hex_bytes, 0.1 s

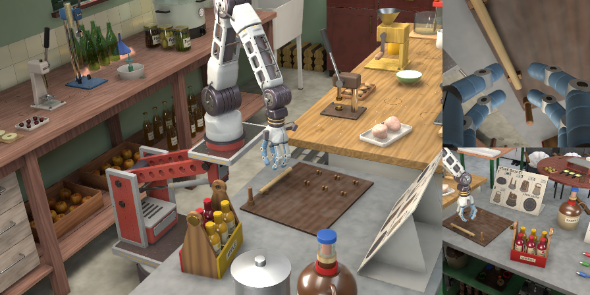R 114 985 1838, -7 100 -3, 51 1 -86, 28, tips 19 -22 146, 18 22 146, -18 21 147, -18 -22 147. Base. Camera 1110, -4 44 90, 100 8 0

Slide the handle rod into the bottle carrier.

89F7A886182982171CC6F800800800800800800800800800800800800800800800
